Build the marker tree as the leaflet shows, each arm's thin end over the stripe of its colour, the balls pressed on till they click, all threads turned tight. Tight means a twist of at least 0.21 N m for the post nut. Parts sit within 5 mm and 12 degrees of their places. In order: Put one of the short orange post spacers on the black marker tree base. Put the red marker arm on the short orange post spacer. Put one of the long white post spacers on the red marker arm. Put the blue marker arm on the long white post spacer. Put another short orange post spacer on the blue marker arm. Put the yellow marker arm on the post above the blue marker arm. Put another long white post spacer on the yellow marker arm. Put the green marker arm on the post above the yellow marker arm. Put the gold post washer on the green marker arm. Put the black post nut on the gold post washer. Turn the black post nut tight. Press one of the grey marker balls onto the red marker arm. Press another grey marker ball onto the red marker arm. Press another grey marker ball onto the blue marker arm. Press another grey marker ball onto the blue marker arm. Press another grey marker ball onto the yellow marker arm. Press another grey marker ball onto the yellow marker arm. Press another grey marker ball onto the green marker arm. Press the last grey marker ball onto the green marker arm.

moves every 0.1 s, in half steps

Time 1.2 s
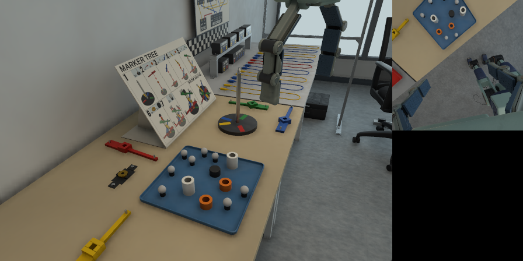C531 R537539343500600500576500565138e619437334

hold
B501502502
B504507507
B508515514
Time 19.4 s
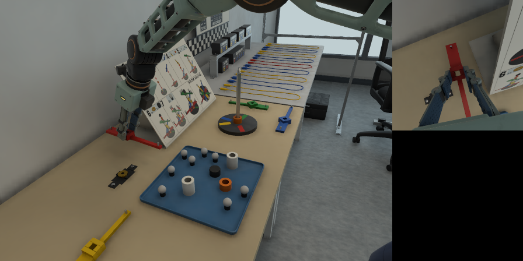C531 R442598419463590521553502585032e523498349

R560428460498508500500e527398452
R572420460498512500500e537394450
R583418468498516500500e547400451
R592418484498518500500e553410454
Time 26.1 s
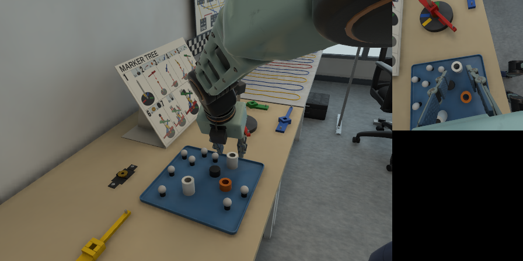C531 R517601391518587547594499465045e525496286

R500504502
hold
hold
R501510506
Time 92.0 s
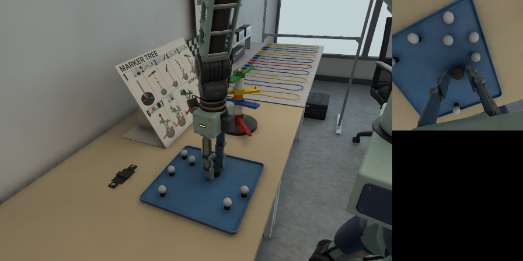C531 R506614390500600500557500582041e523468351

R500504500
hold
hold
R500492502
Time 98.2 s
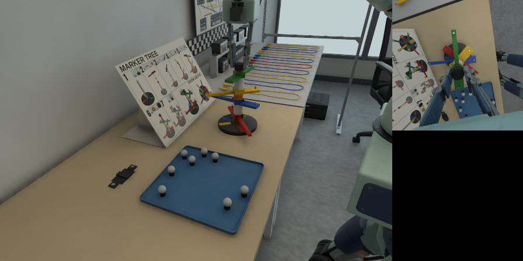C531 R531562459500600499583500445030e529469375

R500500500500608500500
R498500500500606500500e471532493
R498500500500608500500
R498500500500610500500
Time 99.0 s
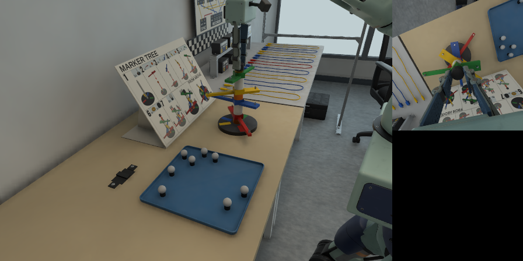C531 R531562459499600499440499420030e519482373

R498500500500590500500
R498500500500568500510
R498500500500524500500
R500500500500478500500
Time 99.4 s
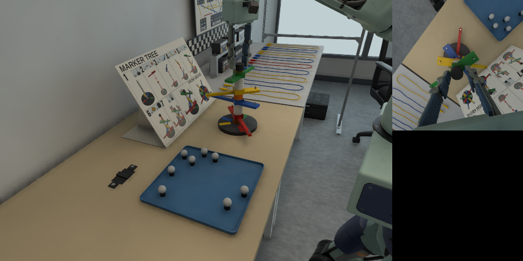C531 R530562459499600500416499445041e516486373

R502500500500436500500e508486499
R502500500500406500500
R500500500500394498500
R500498500500394500500e518470501
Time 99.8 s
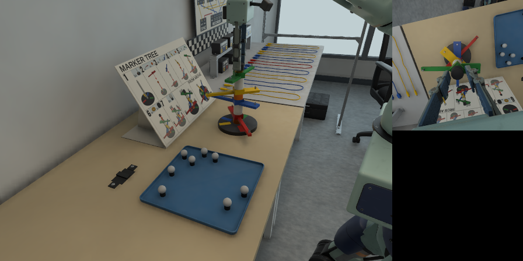C531 R530562459500600500471500404041e519481373

R500500500500394500500
R502500500500392500500
R502500500500392500500e522472502
R502500500500392500500
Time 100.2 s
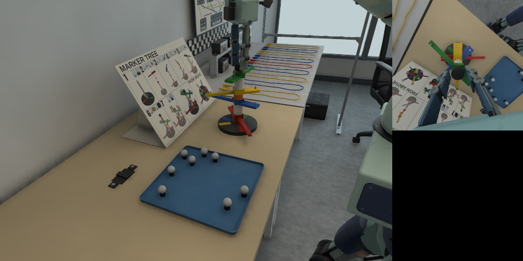C531 R531563459500600499550500414041e524474374

R500500500500394500500
R500498500500394500500e524474504
R500498500500392500500
R498500500500392500500
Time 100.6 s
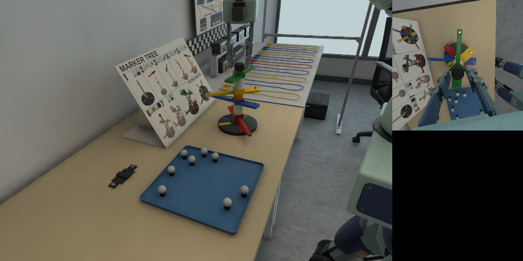C531 R530562459500600499595500468041e530468375

R500500500500394500500e527476507
R502500500500392500500
R500500500500392500500
R500500500500392500500e529480507
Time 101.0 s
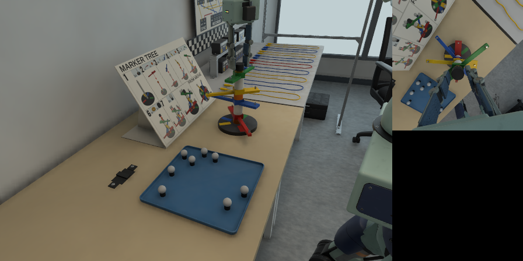C531 R530562459500600499583501556041e537463377

R500500500500392500500
R500500500500394500500
R500500500500394500500e527482509
R500500500500392500500
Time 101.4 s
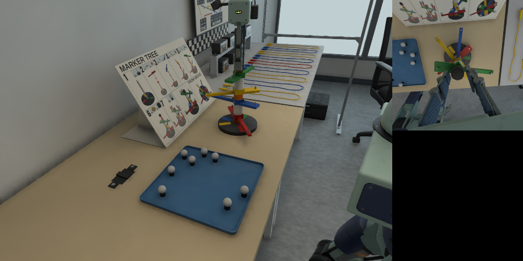C531 R530562459500600500517500599041e543459379

R500500500500392500500
R502500500500394500500e527488509
R502500500500392500500
R500500500500394500500
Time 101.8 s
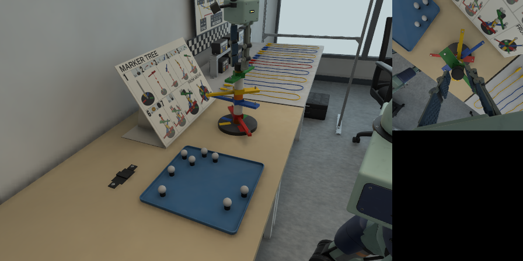C531 R530563459500600500439500579041e549456381

R500498500500392502500
R500500500500396500500e521494508
R500500500500410500500
R498500500500432500500
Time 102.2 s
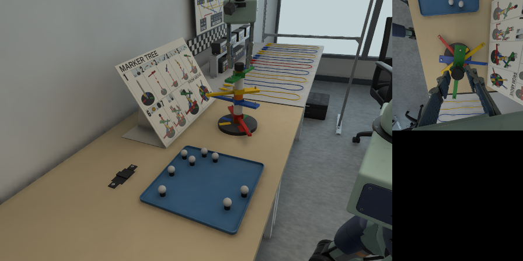C531 R530562459500600500402500520041e554454384

R500500500500462500500
R500500500500488500500
hold
R500500500
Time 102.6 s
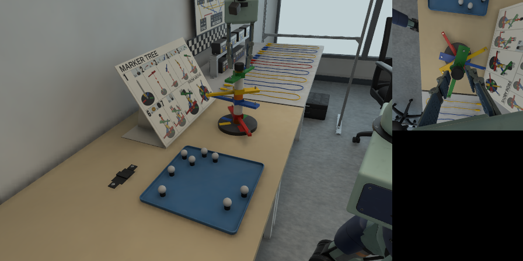C531 R530562459500600500400500509041e556454384

R500500500500504500479
R500500500500516500500
R500500500500534500500
R500502500500566500500
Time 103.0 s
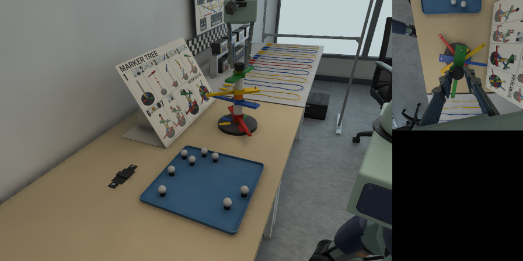C531 R530562459500600500404500528031e555454384

R500502500500594500500e475506490
R500500500500604500500
R500500500500606500500
R500500500500604500500e470512487
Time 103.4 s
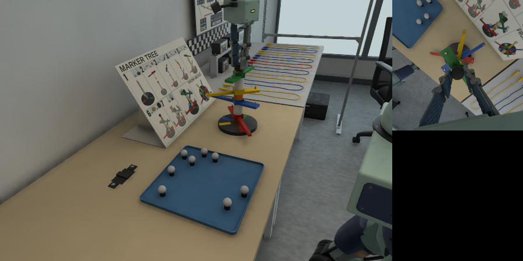C531 R531562459500600499452500588031e550455382

R500500500500606500500
R500500500500604500500
R500500500500606500500
R500500500500608500500e468516488
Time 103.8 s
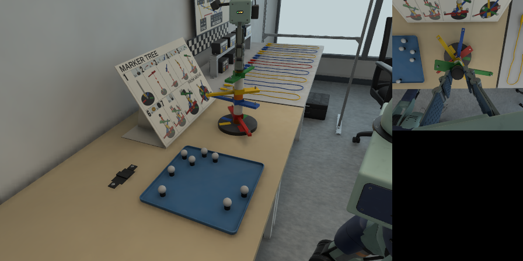C531 R531562459500600499530501595031e544458379

R500500500500604500500
R500500500500606500500
R500500500500604500500e469522491
R500500500500606500500
